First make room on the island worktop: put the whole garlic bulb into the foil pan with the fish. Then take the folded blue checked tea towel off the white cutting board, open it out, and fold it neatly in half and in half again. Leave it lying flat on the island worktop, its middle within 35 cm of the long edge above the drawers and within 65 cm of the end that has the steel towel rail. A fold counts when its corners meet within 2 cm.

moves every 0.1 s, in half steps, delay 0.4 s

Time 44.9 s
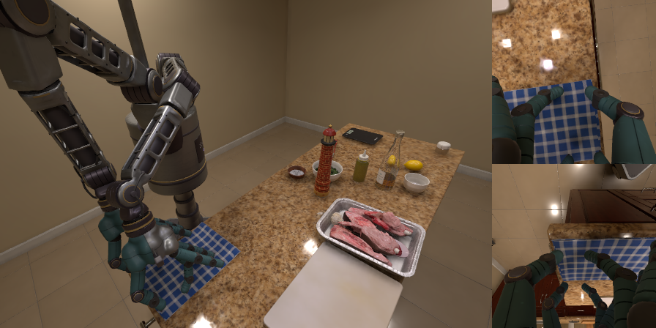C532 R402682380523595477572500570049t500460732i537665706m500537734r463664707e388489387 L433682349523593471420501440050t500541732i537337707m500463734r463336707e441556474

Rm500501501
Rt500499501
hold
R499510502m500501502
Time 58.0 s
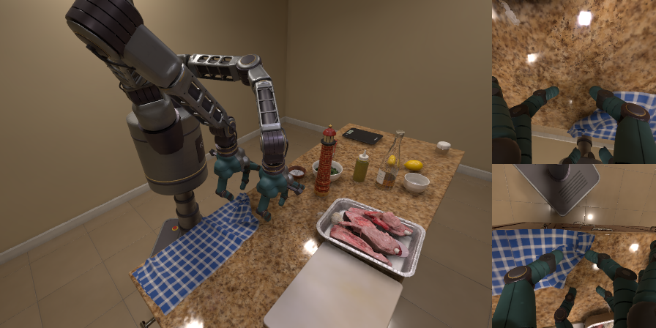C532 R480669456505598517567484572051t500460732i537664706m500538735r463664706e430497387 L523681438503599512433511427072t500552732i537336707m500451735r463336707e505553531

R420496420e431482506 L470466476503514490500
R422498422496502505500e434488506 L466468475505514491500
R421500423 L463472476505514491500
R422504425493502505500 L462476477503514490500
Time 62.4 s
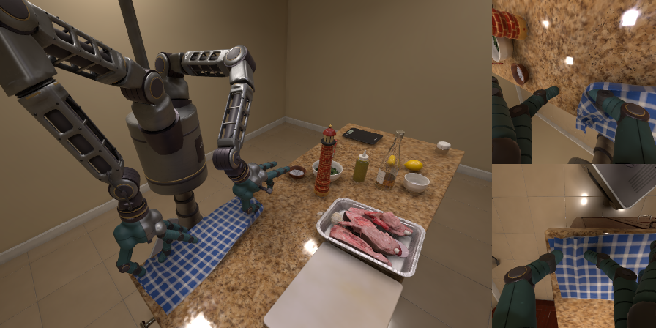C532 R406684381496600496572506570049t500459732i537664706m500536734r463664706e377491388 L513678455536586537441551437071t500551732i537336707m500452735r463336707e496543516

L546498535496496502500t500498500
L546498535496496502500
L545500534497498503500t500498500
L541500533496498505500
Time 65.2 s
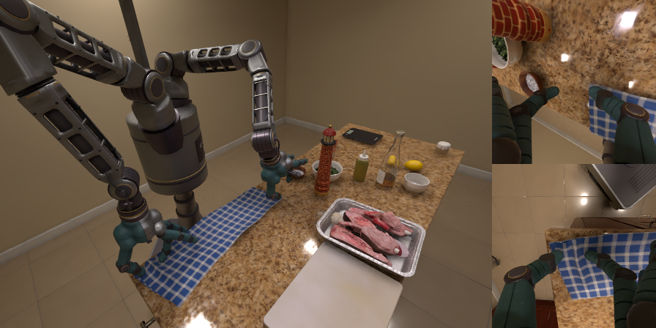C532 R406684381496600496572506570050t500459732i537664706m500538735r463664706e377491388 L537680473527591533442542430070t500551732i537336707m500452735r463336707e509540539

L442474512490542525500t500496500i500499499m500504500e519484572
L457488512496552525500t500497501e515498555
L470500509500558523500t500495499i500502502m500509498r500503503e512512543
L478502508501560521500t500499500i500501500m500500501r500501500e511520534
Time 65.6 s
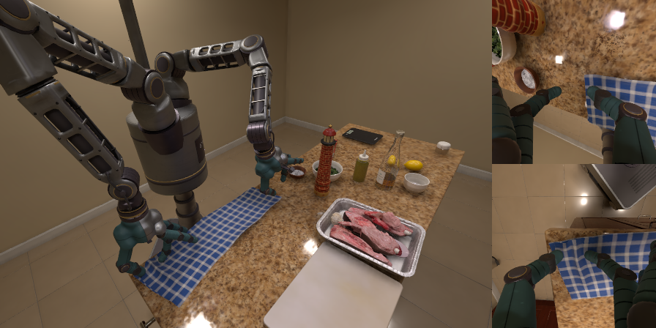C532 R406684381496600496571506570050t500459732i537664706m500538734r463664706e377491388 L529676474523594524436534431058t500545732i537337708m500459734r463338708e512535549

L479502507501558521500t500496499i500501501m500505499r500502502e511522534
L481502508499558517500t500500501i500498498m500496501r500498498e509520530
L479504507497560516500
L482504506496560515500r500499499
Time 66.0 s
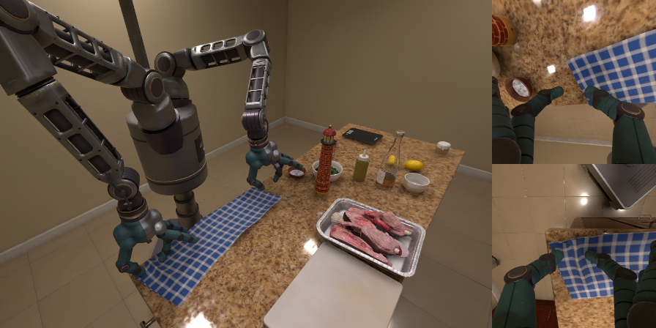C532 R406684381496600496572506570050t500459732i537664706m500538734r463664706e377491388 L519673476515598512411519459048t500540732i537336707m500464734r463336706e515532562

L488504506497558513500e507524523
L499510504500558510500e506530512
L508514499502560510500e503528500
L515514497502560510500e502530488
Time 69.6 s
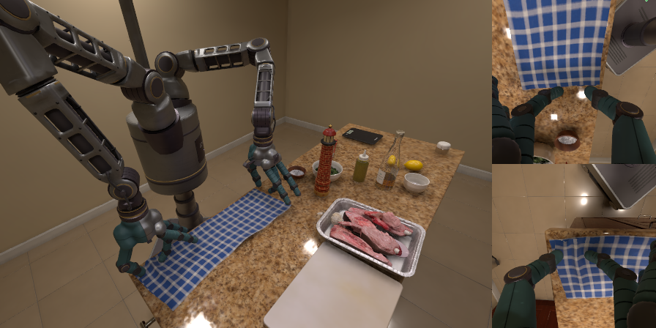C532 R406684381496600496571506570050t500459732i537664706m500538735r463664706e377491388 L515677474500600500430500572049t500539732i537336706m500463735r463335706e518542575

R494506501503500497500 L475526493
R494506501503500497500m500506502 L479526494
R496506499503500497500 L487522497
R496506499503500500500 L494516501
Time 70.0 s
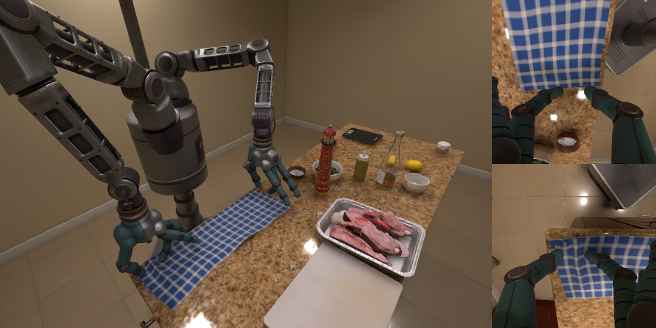C532 R406684381496600496572505570050t500459732i537664706m500538734r463664706e377491388 L514679474500600500430500572049t500539732i537336706m500463735r463335706e518543575

R497506500503500500500 L499510502e501518498
Re503512493 L499510502
hold
hold
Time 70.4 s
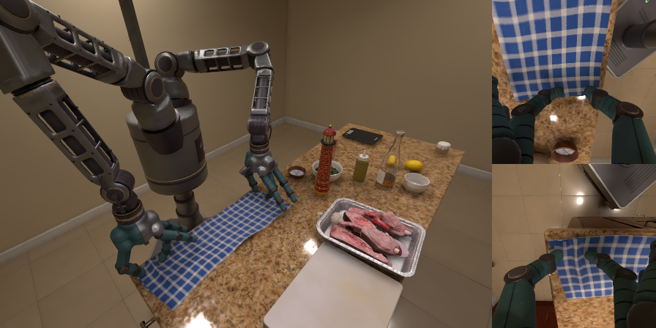C532 R406685380500600499572501570050t500460732i537664706m500538735r463664706e377490388 L510685473500600500430500572049t500539732i537336706m500463735r463335706e518546571

Rm500503501 Lt500501500
R499504502 Lm500500501
R497500503t500498501 L497502503
R497496503m500502501 L497496503
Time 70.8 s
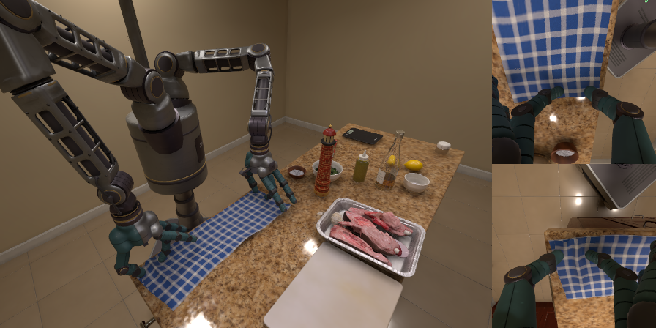C532 R405685380500600500572500570051t500460731i537664706m500539735r463664706e378490388 L510685472499600501430499572048t500539732i537336706m500463734r463336706e518548571

Lt500499500i500501501m500503500r500502501
R497496503t500499501 Lt500496499i500507506m500506498r500509508
Rm500499500 Lt500497500i500510508m500505499r500510508
Li500510508m500502499r500510508
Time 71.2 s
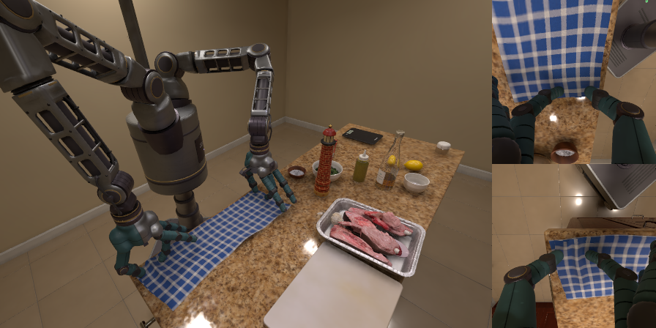C532 R405685380500600500572500570052t500460732i537664706m500540735r463664706e379490388 L510685472500600501430499572048t500540731i537336706m500464734r463336706e518547571

Rm500498499 Li500508506r500509507
Rm500498499 L499496502m500499500r500504503
Rm500498499 Li500500501m500499501r500499500
Rt500501500 L499496502i500496498m500499501r500495497
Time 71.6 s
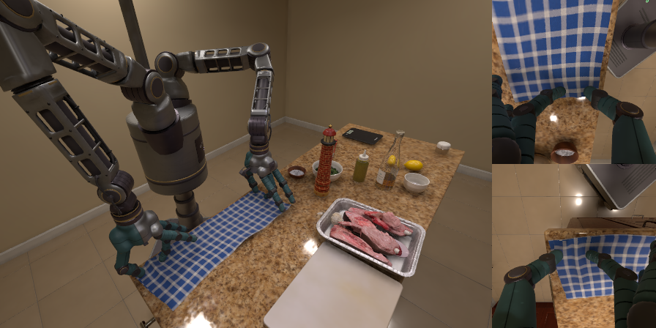C532 R405684380500600500572500570054t500459732i537664706m500541736r463664706e379489388 L510685473500600500430500572041t500537731i537344713m500468733r463344713e518547572

Li500495497m500499501r500495496
Rt500501499 Li500496497r500496496
Li500495495r500495495
L497496503r500496497
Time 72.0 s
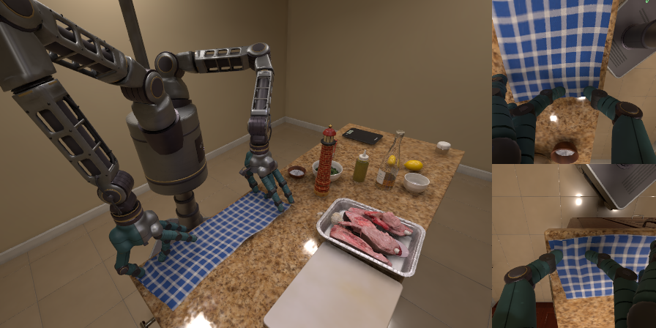C532 R405684380500600500572500570052t500459733i537664706m500539735r463664706e379489388 L510685472500600500430500572042t500537731i537347716m500467734r463347716e518547572

Rt500505500m500495500 Lt500496499m500506498r500498499
Lt500490498i500498498m500515496r500507505
Rm500495500 Lt500484495i500501501m500523492r500510508
Rt500505500m500495500 Lt500484495i500505504m500522492r500510508
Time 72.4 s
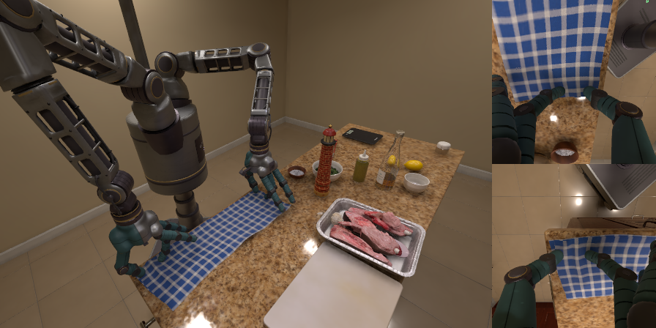C532 R405684380500600500572500570050t500460732i537664706m500538735r463664706e379489388 L510685472500600500430500572042t500537731i537343713m500466734r463342711e518547572

Rt500505500m500495500 Lt500486496i500506505m500516494r500511507
Rt500505500m500495500 Lt500505504i500487489m500489507r500487489
Rt500505500m500495500 Lt500506505m500488509
Rt500505500m500495500 Lt500505504m500491507
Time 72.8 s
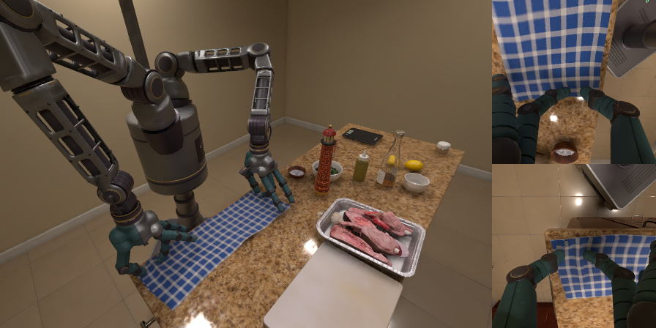C532 R405684380500600500572500570041t500464732i537664706m500533735r463664706e379489388 L510685473500600500430500572014t500526729i537348717m500484729r463348716e518547572

Rt500505500m500495500 Lt500500502m500500502
Rt500505500m500495500 Lt500497501m500504500
Rt500505500m500495500 Lt500497501m500505500
Rt500505500m500495500 Lt500496500
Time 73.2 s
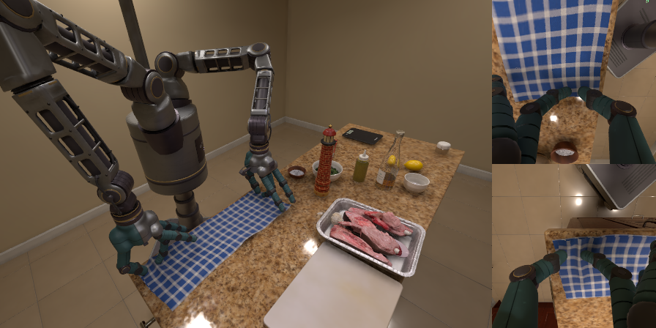C532 R405684380500600500572500570029t500470732i537664706m500527735r463664706e379489388 L510685473500600500430500572016t500525731i537339709m500481734r463339709e518547572

R497496503t500497500m500503500 L499496502t500501500m500495500
R499488502t500493500m500508500 L497486500t500505500m500491500
R499478502t500493500m500509500 L498476499t500506500
R499474502t500496500m500504500 L498472499t500504500
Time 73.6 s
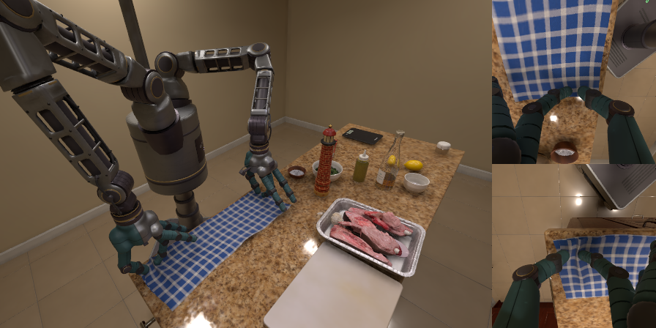C532 R405684380500600500572500570018t500475732i537664706m500522735r463664706e379489388 L510685473500600500430500572010t500523732i537336707m500485734r463336707e518547572

R499478502 L499478502t500501500
R500494503m500499500 L499492502
R500508503 L497508500
R497516503 L497518500
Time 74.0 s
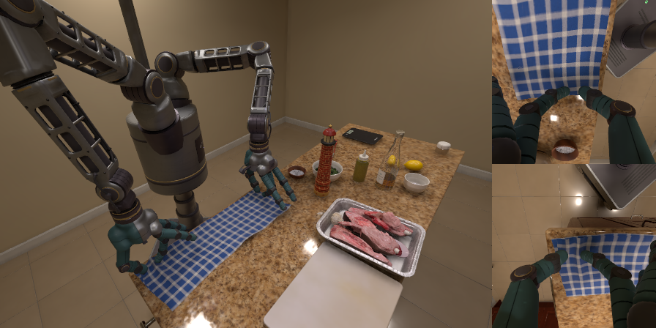C532 R405682380500600500572500570030t500470732i537664706m500528735r463664706e380487390 L510682472500600500430500572021t500526732i537336707m500477734r463336707e518545572

R499518502 L499518502
R497512503 L499510504
R497506503 L499506504
Le500510497
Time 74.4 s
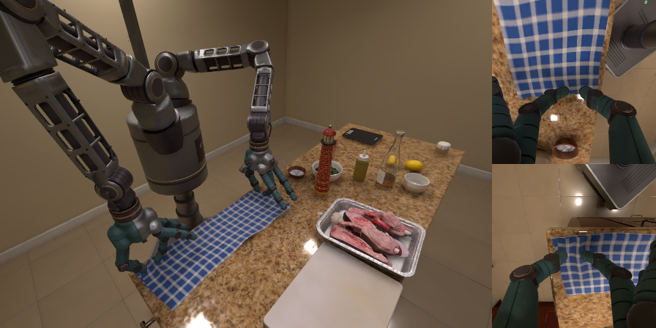C532 R406681380500600500572500570030t500470732i537664706m500528735r463664706e381486390 L510682472500600500430500572022t500527732i537336707m500476734r463336707e518544572

hold
hold
hold
Rt500502500m500498500 Lt500498500m500502500
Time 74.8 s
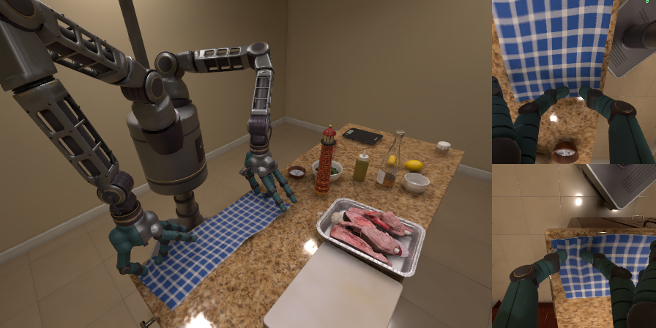C532 R405684380500600500572500570030t500470732i537664706m500528735r463664706e380489388 L510685472500600500430500572022t500527732i537336707m500476734r463336707e518546571

Rt500505500m500495500 Lt500495500m500505500
Rm500495500
Rt500505500m500495500 Lt500495500m500505500
Rt500505500m500495500 Lt500495500m500505500
Rt500505500m500495500 Lt500495500m500505500
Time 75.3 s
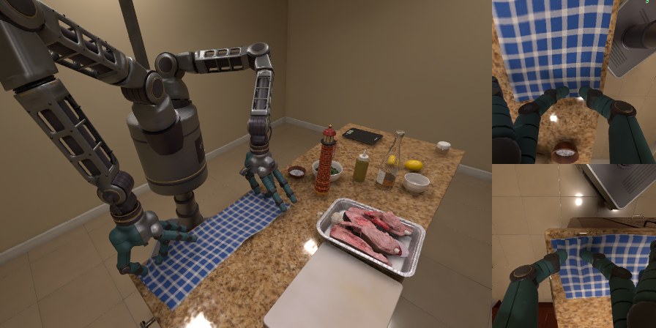C532 R405684380500600500572500570029t500470732i537664706m500527735r463664706e380489389 L510685472500600500430500572022t500526732i537336707m500477734r463336707e518546571

Rt500505500m500495500 Lt500495500m500505500
Rt500505500m500494500 Lt500495500m500505500
Rt500505500m500494500 Lt500495500m500505500
Rt500505500m500494500 Lt500495500m500505500
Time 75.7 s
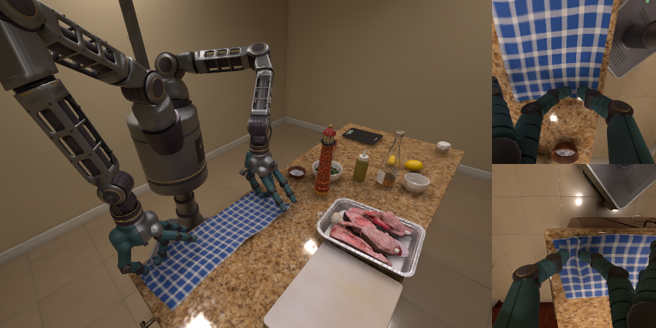C532 R405684380500600500572500570018t500476732i537664706m500522735r463664706e380489389 L510685472500600500430500572010t500521732i537336707m500482735r463336707e518546571

Rt500505500m500494500 Lt500495500m500505500
Rt500505500m500494500 Lt500494500m500506500
Rt500505500m500494500 Lt500496498i500501500m500507497r500501501
Rt500505500m500494499 Lt500488495i500504504m500518492r500507506
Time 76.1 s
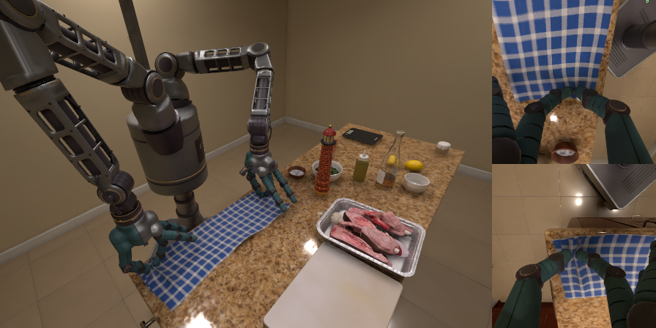C532 R406684380500600500572500570006t500481732i537664706m500515735r463664706e380489389 L510685472500600500430500572000t500516732i537336707m500488735r463336707e518546571

Rt500506500 Lt500482491i500509507m500528486r500510508
Rt500503498m500493497 Lt500480491i500510508m500531485r500510508
Rt500510495i500494506m500483492r500494505 Li500510508r500510508
Rt500516492i500490508m500473487r500490508 Li500510507r500510507
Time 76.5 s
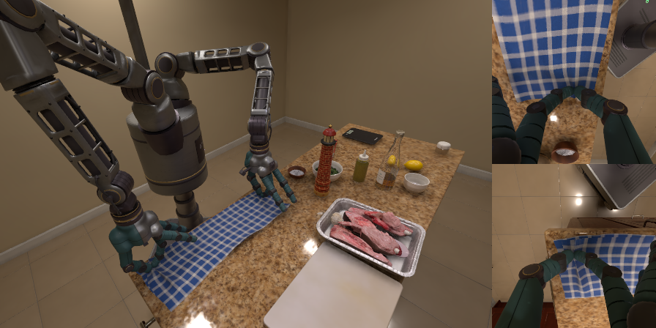C532 R405684380500600500572500570000t500486732i537664706m500511736r463664706e380489389 L510684472500600500430500572000t500514733i537336707m500488737r463336707e518546571

Rt500519491i500490508m500469485r500490508 Li500511507r500511507
Ri500487510r500490508 Li500511507r500511507
Ri500493505r500490507 Li500511507r500511507
Ri500497502r500489507 Li500511506r500511506
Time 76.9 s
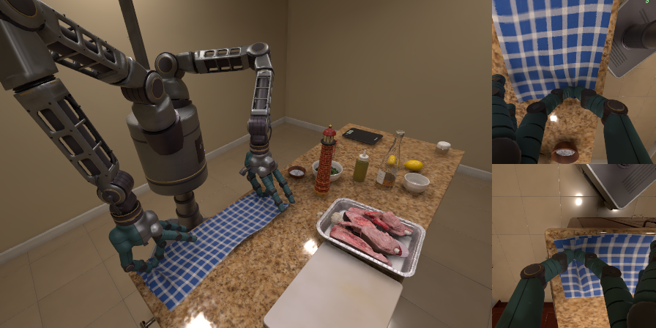C532 R406684380500600500572500570000t500487732i537664707m500510736r463663707e380489389 L510685472500600500430500572000t500513732i537347715m500490736r463347716e518546571

Ri500499500r500489507 Li500511506r500511506
Rr500489507 Li500511505r500509505
Rr500489506 Li500509504r500508504
R499498502i500506496r500489506 L499496502
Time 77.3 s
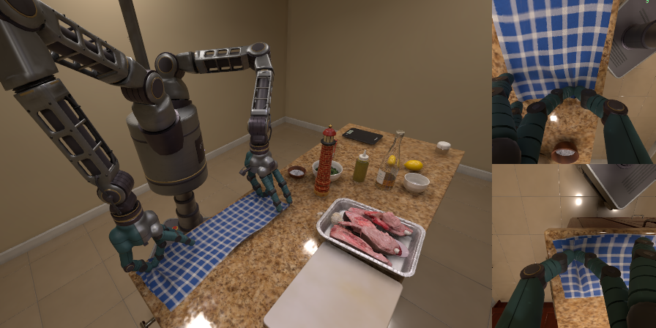C532 R406684380500600500572500570000t500487732i537643723m500509736r463650718e380489389 L510685472500600500430500572000t500513732i537360724m500490736r463361725e518546571

R500490500r500489506 L500488500
R503478497r500491505 L503476497i500501501
R508460493 L506460492r500501500e498484496
R509448492 L508448491e498480496
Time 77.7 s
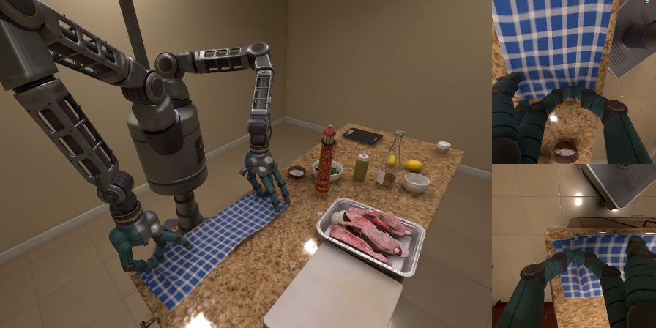C532 R406684380500600500572500570000t500487732i537635729m500509736r463636726e380489389 L510685472500600500430500572000t500513732i537373731m500490736r463372731e518546571

R507454495 L506452492e498482496
R504468498 L504468495e498488493
R501486498 L500486497e499500494
Rt500502499i500510494m500498498r500507496 L498492499
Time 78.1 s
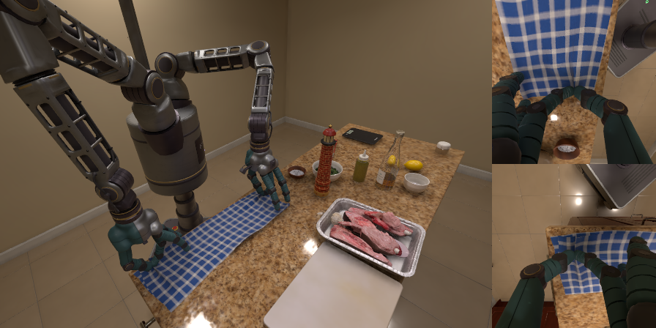C532 R407680379500600500572500570000t500488732i537636728m500509736r463625732e382485391 L511680471500600500430500572000t500513732i537375732m500490736r463375732e518544572

Ri500517488r500520489
Rt500504499i500519486m500495497r500525485
Rt500510496i500505496m500485493r500501499
Rt500507497i500493505m500489495r500489506
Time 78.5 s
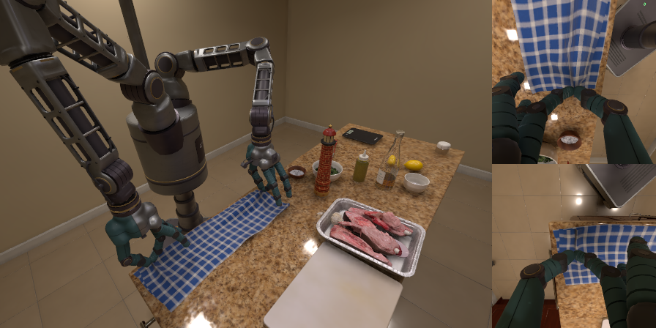C532 R408673378500600500572500570000t500488732i537636728m500509736r463625732e381479395 L512674470500600500430500572000t500513732i537376732m500490736r463376732e518541572

Rt500502499i500495503m500496498r500489506
Rt500501499i500507495r500501500
Ri500513491r500511494
Ri500508494m500495498r500513493 L499496502
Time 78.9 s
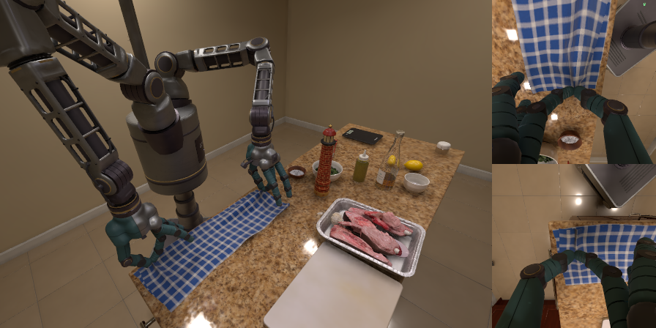C532 R408673377500600500572500570000t500488732i537647721m500511735r463644721e380480395 L512674469500600500430500572000t500513732i537376732m500490736r463376732e518541572

R497496503i500505496r500508495
Ri500504497
R495502506t500500499i500507495m500498498r500503498
R490510512t500493500i500507495m500505499r500511493
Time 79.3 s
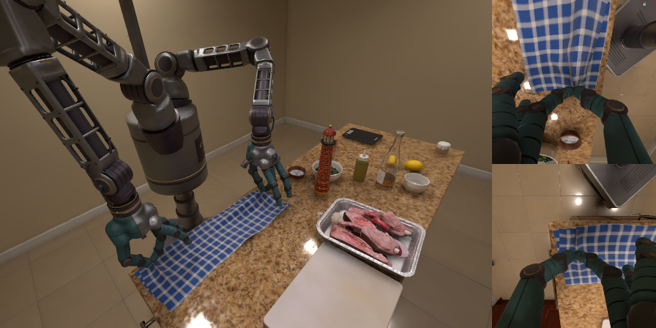C532 R408673377500600500572500570000t500487732i537648720m500512735r463638725e380480395 L512674469500600500430500572000t500513732i537376732m500490736r463376732e518541572

R487518520t500487500i500507494m500512500r500516488
R484522526t500487500i500507494m500512500r500514488
R487524523i500511490
R492522517t500496500r500504496
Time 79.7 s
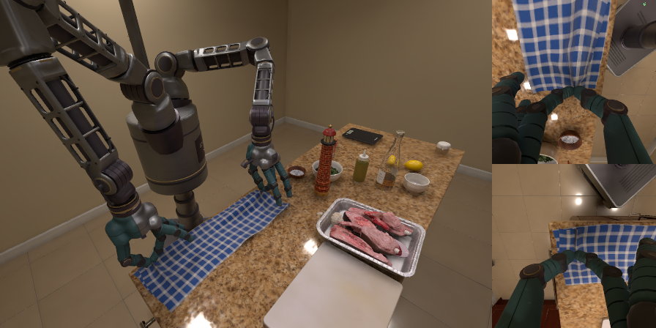C532 R408674378500600500572500570000t500487732i537652717m500511735r463646720e381480395 L513673469500600500430500572000t500513732i537376732m500490736r463376732e518541572

R495522509t500499500i500506494m500501500r500504497
R496520505i500506494r500504497
R497518503i500506494m500499500
R499514504t500501500i500506494r500506494
